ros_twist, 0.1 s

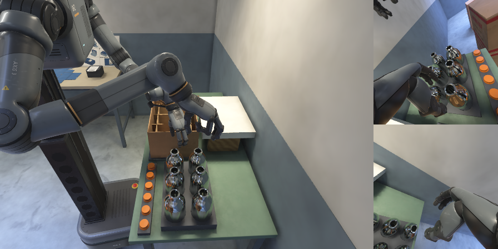R 478 -405 446, -1 0 -100, 90 -44 0, 62, tips 17 8 123, 27 86 125, 6 86 124, -13 40 67. L 435 -188 234, -1 1 -100, -34 94 1, 62, tips 17 -7 124, 27 -86 125, 6 -86 125, -13 -40 66. Base. Camera 333 -849 832, 17 77 -61, 98 -21 1

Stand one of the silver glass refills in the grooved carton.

right_twist: {linear: {x: 0.000, y: 0.000, z: 0.000}, angular: {x: 0.00, y: 0.00, z: 0.00}}
right_gripper: {position: 0.062}
right_thumb: {thumb_x: 0.000, thumb_y: 0.000, thumb_z: 0.000}
right_index: {index_x: 0.000, index_y: 0.000, index_z: 0.000}
right_middle: {middle_x: 0.000, middle_y: 0.000, middle_z: 0.000}
right_ring: {ring_x: 0.000, ring_y: 0.000, ring_z: 0.000}
left_twist: {linear: {x: 0.004, y: -0.016, z: -0.002}, angular: {x: 0.00, y: 0.00, z: 0.00}}
left_gripper: {position: 0.062}
left_thumb: {thumb_x: 0.000, thumb_y: 0.000, thumb_z: 0.000}
left_index: {index_x: 0.000, index_y: 0.000, index_z: 0.000}
left_middle: {middle_x: 0.000, middle_y: 0.000, middle_z: 0.000}
left_ring: {ring_x: 0.000, ring_y: 0.000, ring_z: 0.000}
cmd_vel: {linear: {x: 0.000, y: 0.000}, angular: {z: 0.00}}
